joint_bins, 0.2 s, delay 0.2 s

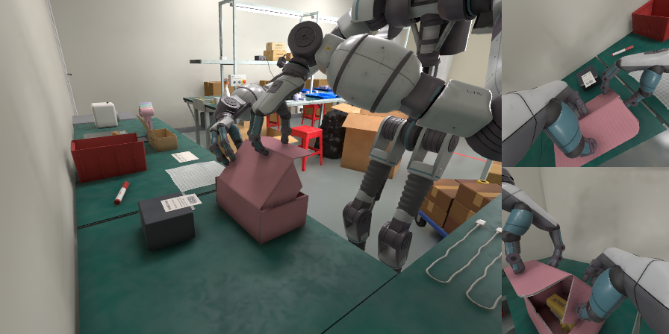R joints 42 42 -45 87 110 -34 -25, 697 -100 142, -6 71 -70, 84 42 35, 53, tips 21 22 153, 30 94 155, 5 97 155. L joints 56 24 -54 108 28 -100 60, 639 4 209, -18 -1 -98, -98 -7 18, 58, tips 21 -18 153, 30 -97 154, 6 -97 154. Torso joints 548. Camera 1019 537 402, -47 -80 -38, -87 50 1

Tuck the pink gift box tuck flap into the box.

156 125 98 123 80 114 157 214 128 126 128 128 128 128 128 129 128 123 133 120 138 105 138 135 125 128 128 128 128 128 128 128 128 128 128
